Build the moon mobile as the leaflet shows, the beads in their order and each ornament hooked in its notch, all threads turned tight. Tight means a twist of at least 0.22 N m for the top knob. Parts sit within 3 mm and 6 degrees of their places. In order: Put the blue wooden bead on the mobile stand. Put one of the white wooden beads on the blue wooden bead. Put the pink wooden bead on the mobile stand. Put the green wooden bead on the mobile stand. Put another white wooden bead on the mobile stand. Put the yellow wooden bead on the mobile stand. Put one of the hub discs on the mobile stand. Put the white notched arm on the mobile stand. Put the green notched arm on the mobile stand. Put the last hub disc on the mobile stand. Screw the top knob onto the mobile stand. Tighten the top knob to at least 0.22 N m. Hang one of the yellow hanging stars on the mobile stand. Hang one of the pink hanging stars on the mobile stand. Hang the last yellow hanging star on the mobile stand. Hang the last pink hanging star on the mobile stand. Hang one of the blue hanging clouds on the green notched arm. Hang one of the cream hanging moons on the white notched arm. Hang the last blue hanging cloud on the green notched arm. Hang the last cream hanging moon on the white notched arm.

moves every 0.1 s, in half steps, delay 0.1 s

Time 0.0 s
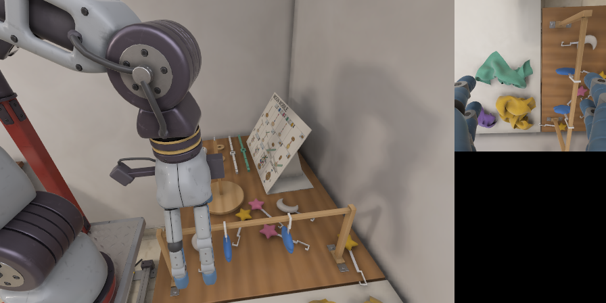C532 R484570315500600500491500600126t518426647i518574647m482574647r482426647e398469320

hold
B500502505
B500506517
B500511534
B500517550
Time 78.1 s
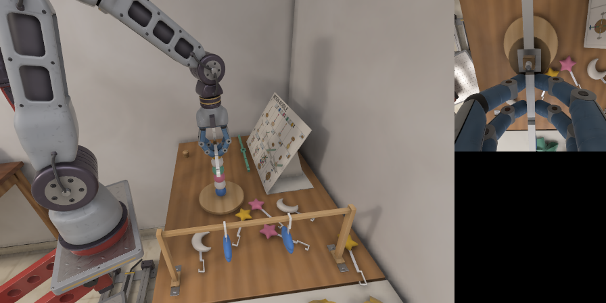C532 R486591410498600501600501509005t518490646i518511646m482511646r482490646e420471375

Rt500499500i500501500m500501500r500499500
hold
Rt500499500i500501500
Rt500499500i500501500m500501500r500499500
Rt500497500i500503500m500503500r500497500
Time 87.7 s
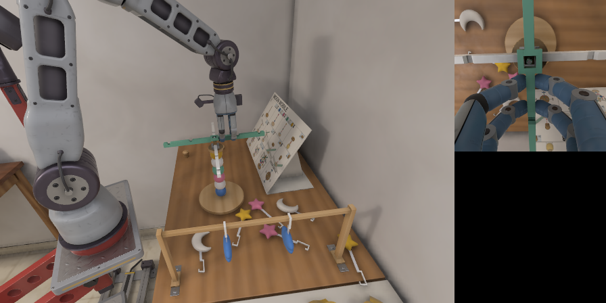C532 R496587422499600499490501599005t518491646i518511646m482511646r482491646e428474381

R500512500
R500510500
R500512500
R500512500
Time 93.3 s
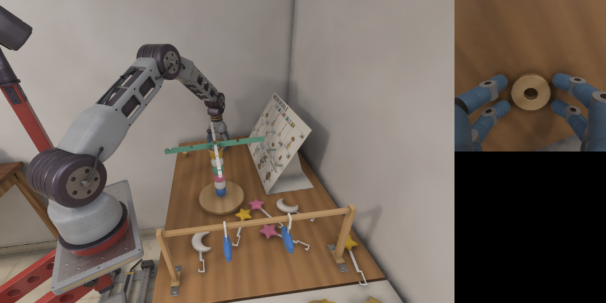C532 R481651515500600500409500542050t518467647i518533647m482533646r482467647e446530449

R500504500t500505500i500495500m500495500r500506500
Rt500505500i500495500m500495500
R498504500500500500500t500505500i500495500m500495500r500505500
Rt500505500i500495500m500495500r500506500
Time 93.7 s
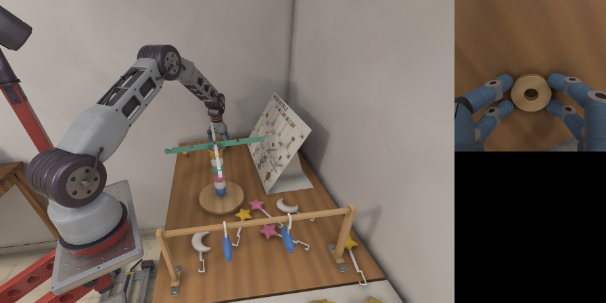C532 R481651515500600500410500543040t518473647i518529647m482528646r482470647e446530449

Rt500501500i500495500m500500501
Rt500501500i500499500m500499500r500501500
Rt500505498i500494498m500494498r500506498
R500502498t500507497i500491497m500490497r500509497
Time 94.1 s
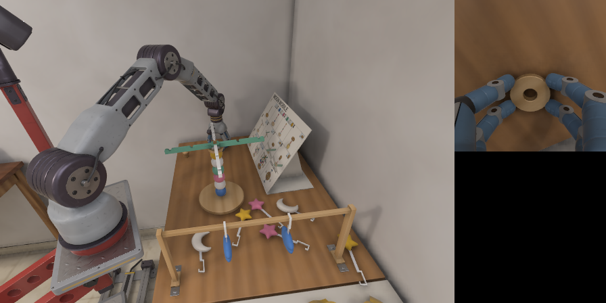C532 R481651515500600500410500543037t518474647i518527647m482527647r482472647e446530449

R501486496t500507498i500491498
R502464491500498498500
R504430479499498496500
R505408464497496495500
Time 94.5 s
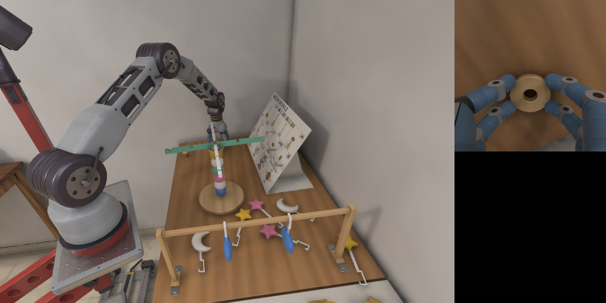C532 R481648514501600500409501542034t519476646i518525646m482526646r482474646e446527448

R509392447497496495500
R511392436497494495500
R513392428497492497500
R512396424496492499500
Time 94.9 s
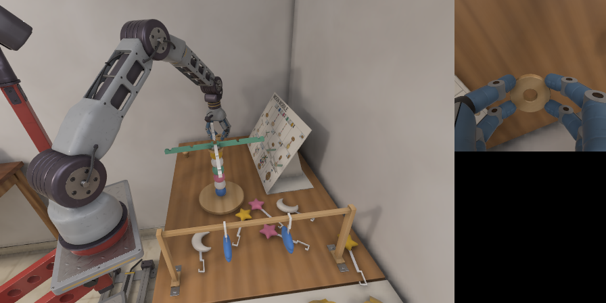C532 R483624502505600499408505538034t519476646i518525646m482526646r482474646e441505434

R516396421496492501500
R514396421497492503500
R513400417499490506500
R510404412500486508500
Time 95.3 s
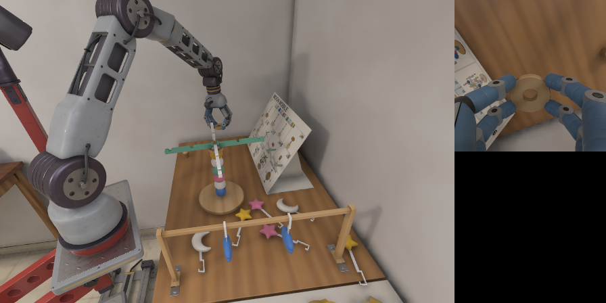C532 R486605488505600498406505534034t519476646i518525646m482526646r482474646e438494422

R508410404500484508500
R503420399499484506500
R499432392499482504500
R498442384501478504500
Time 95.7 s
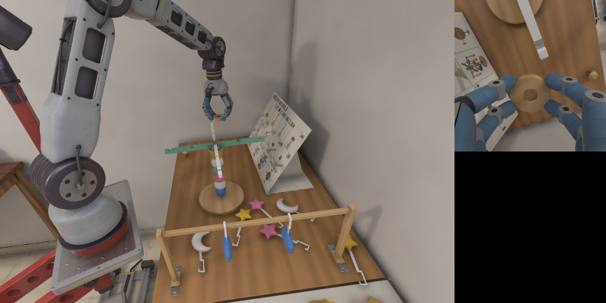C532 R487585465500600499402500522034t519476646i518525646m482526646r482474646e431479399

R494454378500476502500
R492466377500474500500
R490488386500474498500
R490508398502474498500
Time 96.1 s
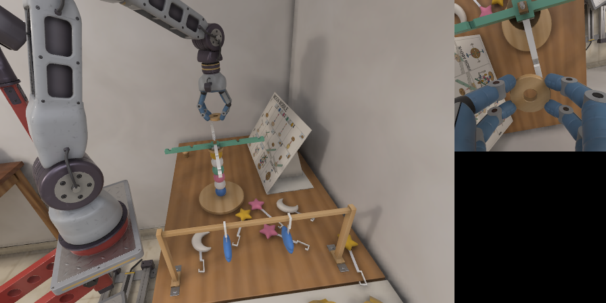C532 R486576444499600500400499507034t519476646i518525646m482526646r482474646e424474386

R492520426500480498500
R496520454500486498500
R498514482
hold
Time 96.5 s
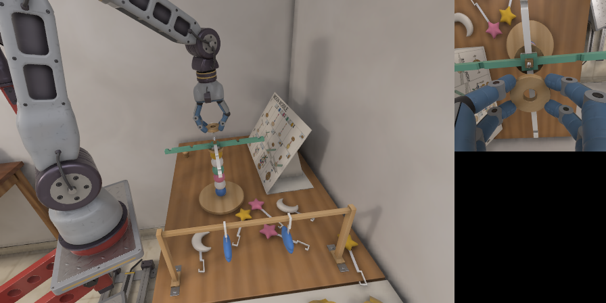C532 R484579427500600501400500492034t519476646i518525646m482526646r482474646e418471377

R500502500498500500500
hold
hold
R501500496
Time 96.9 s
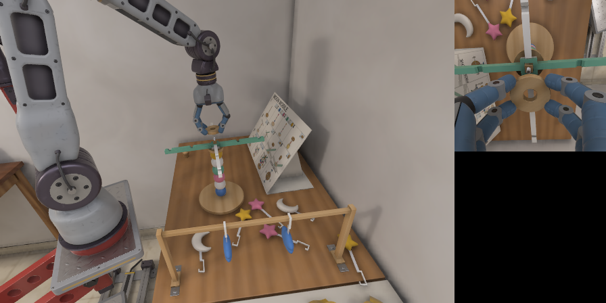C532 R484580426500600500400500491034t519476646i518525646m482526646r482474646e418471377

R502502489
R504506481498500500500
R505510476
R503512477498500500500
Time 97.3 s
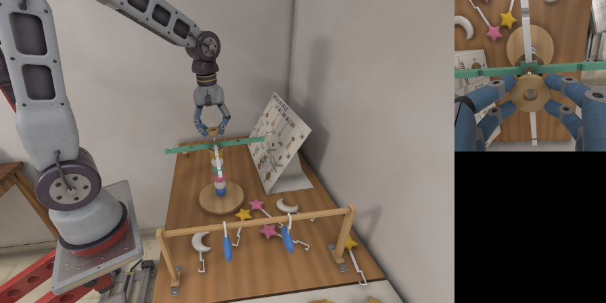C532 R484580424500600500400500491034t519476646i518525646m482526646r482474646e418471377

R502514479498500500500
R501518487
R501522496
R502520500
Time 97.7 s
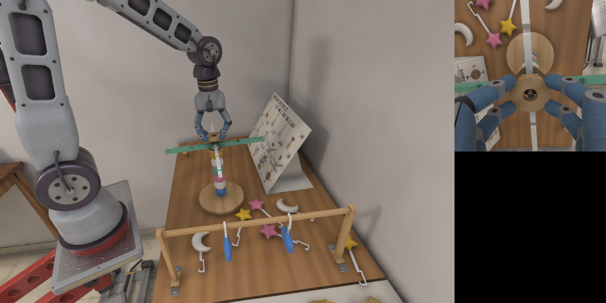C532 R485584420500600499400500491034t519476646i518525646m482526646r482474646e419471377

R500518500t500504499i500494498m500493498r500506499
R500512500t500501500i500498500m500498500r500502500
R500508500t500499500i500501500m500501500r500499500
hold
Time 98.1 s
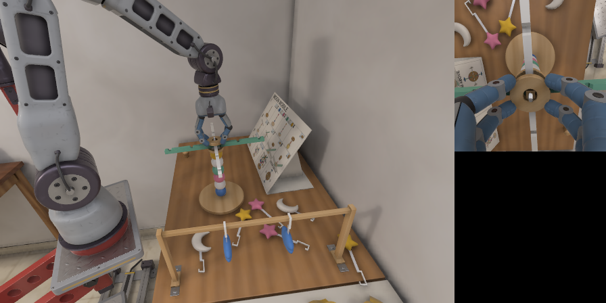C532 R485587420500600499400500491034t519476646i518526646m482526646r482473646e420472378

Rt500499500i500501500m500501500r500499500
Rt500499500i500501500m500501500r500499500
Rt500497500i500503500m500503500r500497500
Rt500494500i500505500m500505500r500495500
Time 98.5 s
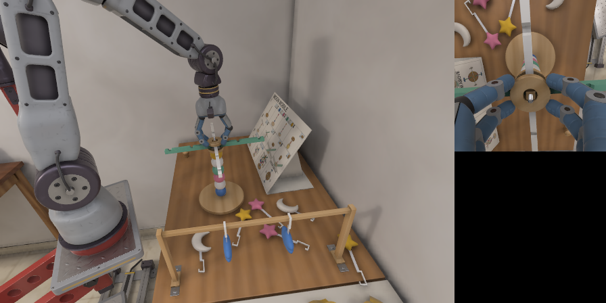C532 R485588420500600499400500491038t519474647i518528647m482528647r482472646e420472378

Rt500495500i500504500
Rm500502500r500498500
hold
R500492500
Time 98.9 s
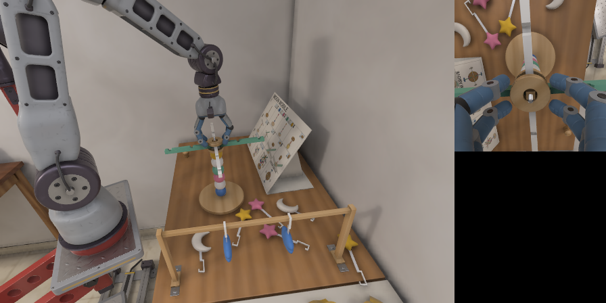C532 R485588420500600499400500491047t519468647i518532647m482532647r482468646e420472378

R498480502500498500500
R489464515500494500500
R475458534500488498500t500502500i500498500m500498500r500501500
R455472559499482496500t500505500i500495500m500495500r500505500
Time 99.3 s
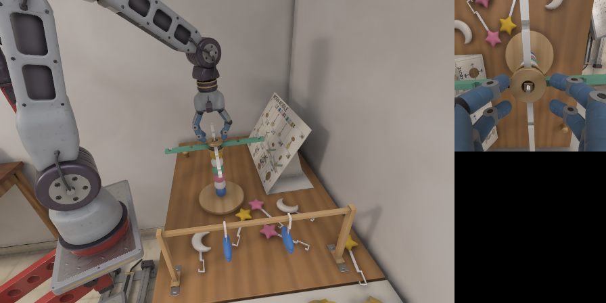C532 R483582422500600499401500488048t519468647i518532647m482532647r482468646e418471377

R441494578499478496500
R432522592499474496500t500504500i500496500m500496500r500505500
R431542599500474498500t500503499i500495499m500496499r500504499
R436558600500474498500t500508498i500488497m500488497r500511497
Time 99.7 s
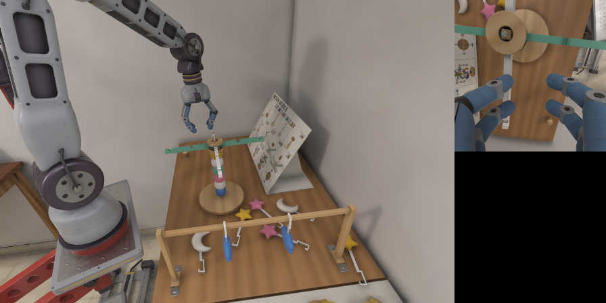C532 R470584441504600498405503469036t519474646i518526646m482527646r482473646e415471382

R439566599500474500500t500501500i500499500m500499500r500501500
R443572596500474502500t500498501i500503501m500502501
R447576595503474503500
R451578596503476503500
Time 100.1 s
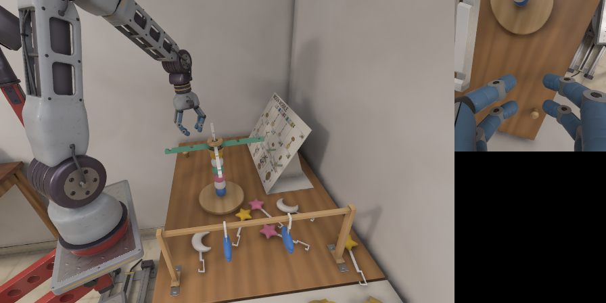C532 R457598461504600498412503452034t519475647i518525646m482525646r482475646e420476399

R453580596503476503500
R453580596503476503500
R453580594503476503500
R455584594501478504500
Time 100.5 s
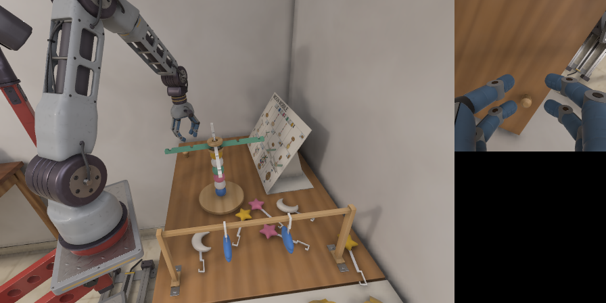C532 R449613479502600499420501439036t519474647i518526647m482525647r482475646e422483414

R458586591501478504500
R463590577503478503500
R470588562502480502500
R481572543502486502500
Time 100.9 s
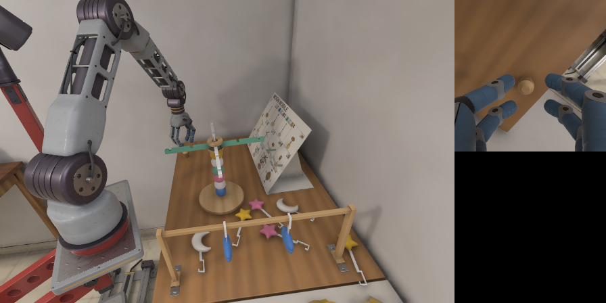C532 R439633497500600499432499426036t519474647i518526647m482525647r482475646e422500437

R489550525502490502500
R498524509
hold
hold
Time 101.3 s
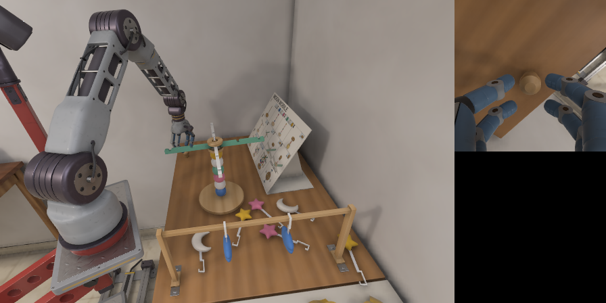C532 R438640501500600499436499423036t519474647i518526647m482525647r482475646e422505442

R500506500
R500514500
R502526498
R502532498t500502500i500498500m500498500r500501500
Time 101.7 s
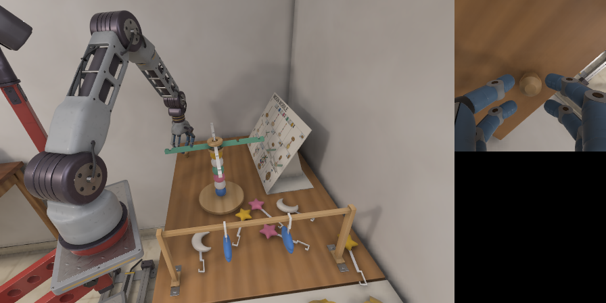C532 R438642500500600500436500423036t519474647i518526647m482525647r482475646e422507443

R502530498t500505500i500495500m500495500r500504500
R500520500502500498500
R500512500t500505500i500495500m500495500r500504500
R500504500500500500500t500505500i500495500m500495500r500504500
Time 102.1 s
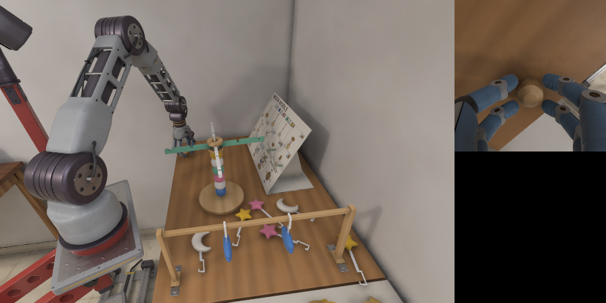C532 R438647500501600500436501424026t519479647i518521647m482521647r482478646e423509445

R500500500t500505500i500495500m500495500r500504500
Rt500505500i500495500m500495500r500504500
Rt500505500i500495500m500495500r500504500
Rt500505500i500495500m500495500r500504500
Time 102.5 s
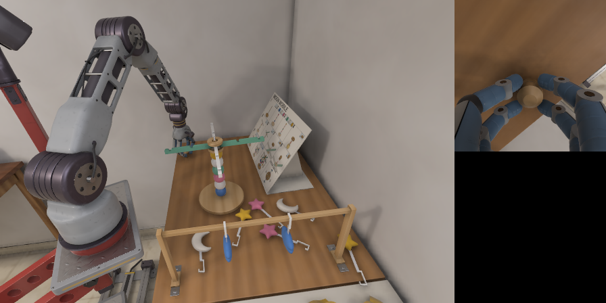C532 R438647500500600500436500423016t519485647i518516647m482516647r482482646e423509445

Rt500505500i500495500m500495500r500504501
Rt500499500i500495500m500500499r500504501
Rt500502499i500497499m500496499r500502500
Rt500506497i500492496m500491496r500507496
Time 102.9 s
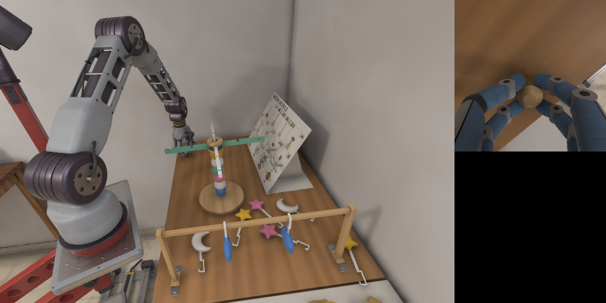C532 R438647500500600500436500423010t519486647i518513647m482515647r482485647e423509445

Rt500509496i500490495m500488495r500509495
Rm500489496
Rt499505499i500494498m500491497r500507498
R502496500t499503499i500496499m500493498r500506498
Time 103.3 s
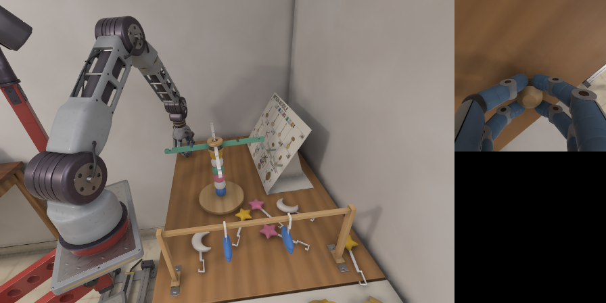C532 R438647500500600500436500423004t519490645i518510645m482513646r482485646e423509445

R503482495500504500500
R507462486500510498500
R518436468498522498500
R527414447496530499500
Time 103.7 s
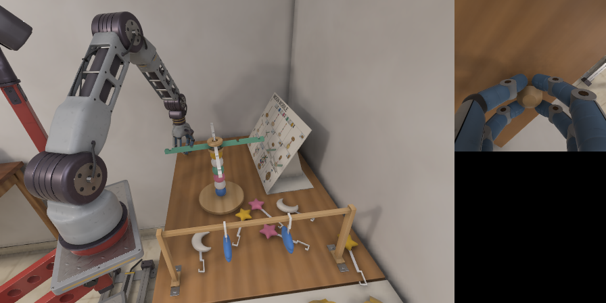C532 R440640497501600499430500429004t519490646i518510646m482513647r482485646e423504440

R538404430495536497500
R544406419493538495500t499504498i500494497m500491496r500508497
R549410412495536497500t499505498i500493497m500490496r500509497
R550412408495532497500
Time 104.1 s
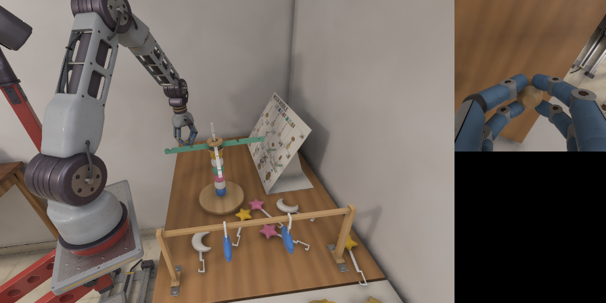C532 R449620481503600496414500449004t519490646i518509645m482512646r482485646e423489423

R549412406497526497500
R550412408498522498500
R554412407500518498500
R556414408500514500500
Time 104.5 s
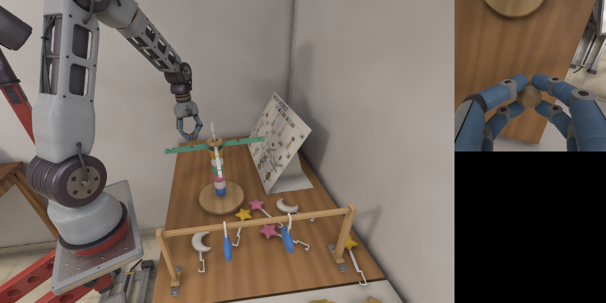C532 R458604464503600495407501463004t519490646i518509645m482512646r482485646e423480407

R556414408502512500500
R558416410502512500500
R560418409502514502500
R565422410502516502500
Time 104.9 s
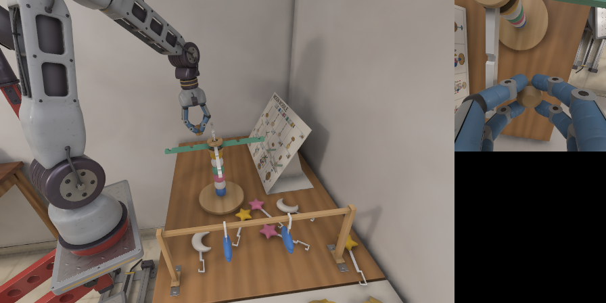C532 R469587445503600497404502472004t519490646i518509645m482512646r482485646e418473387

R565438412502520502500
R559460422500522502500
R547488443500520502500
R529502465500514500500
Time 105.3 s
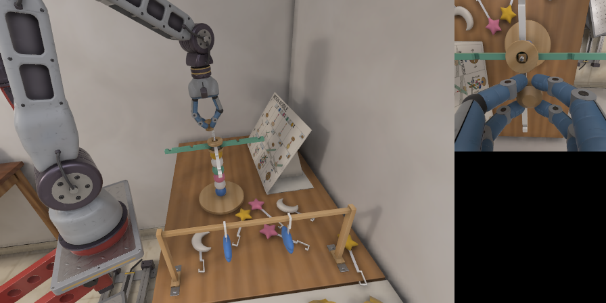C532 R482575428501600499401501487004t519490646i518509645m482512646r482485646e415470376

R515508483
R505502495500502500500
hold
hold
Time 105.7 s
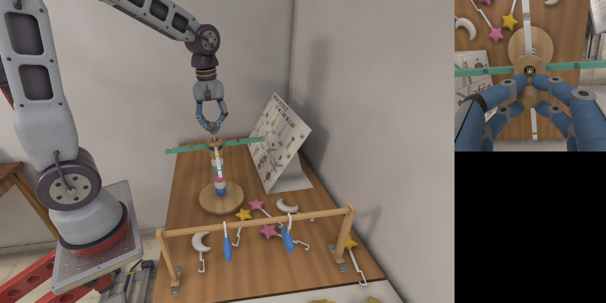C532 R484576425500600500400500491004t519490646i518509645m482512646r482485646e416471376

R501504494498500498500
R499506488
R500508482
R500510480
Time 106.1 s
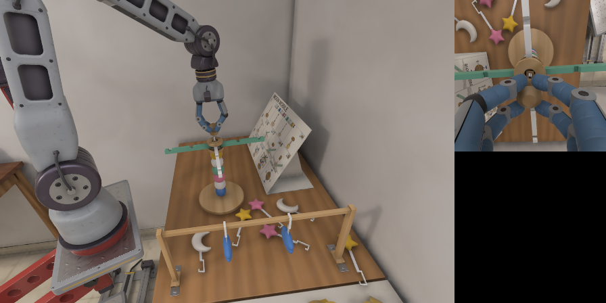C532 R484577423501600499400501491004t519490646i518509645m482512646r482485646e416471375

R501512484498500500500
R500510492
hold
hold
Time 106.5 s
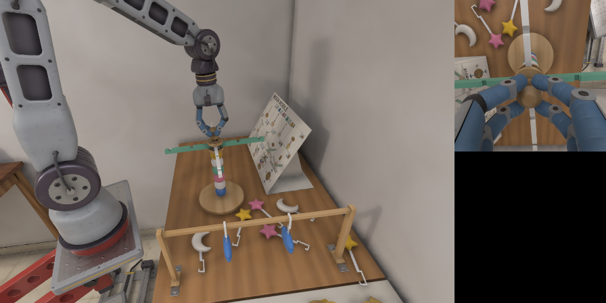C532 R484579420501600498400501491004t519490646i518509645m482512646r482485646e416470375

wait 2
R500504500
R500506500
R500506500
R500504500
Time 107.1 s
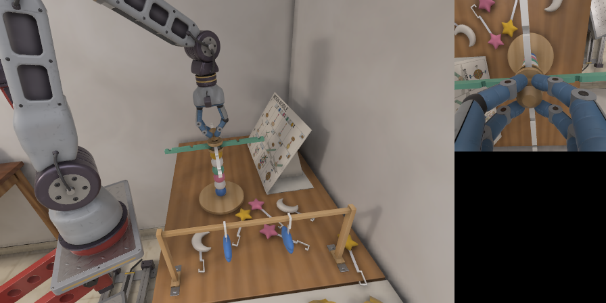C532 R485580420501600498400501491004t519490646i518509645m482512646r482485646e416471375

R500506500
hold
R500500500
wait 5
R500500500500548498500t499507498i500492497m500488496r500511496
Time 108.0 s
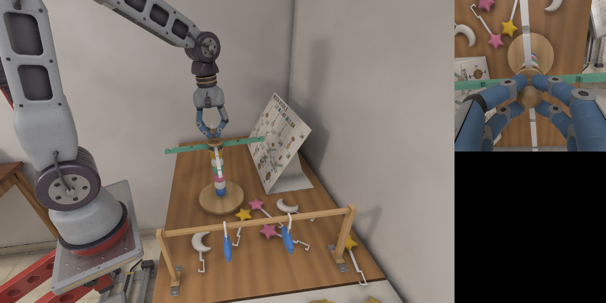C532 R485580420501600498400501491004t519490646i518509645m482512646r482485646e416471375

R500500500502596498500t499508496i500489495m500486494r500513494
R500500500502616498500m500485494r500514494
R500500500502618500500t499508496
R500500500502620500500
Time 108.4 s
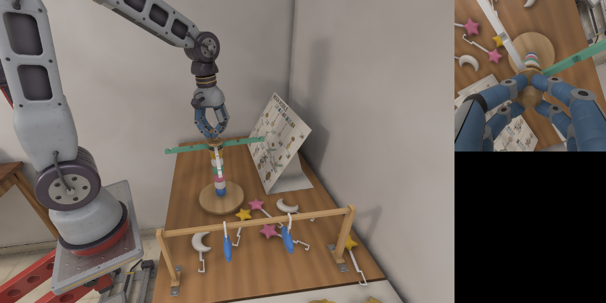C532 R484580420501600498415502553003t519490645i518509645m482512646r482486646e416471375

R502500498502620500500
R502500498502618498500
R500500498500618498500
R500500498500620500500
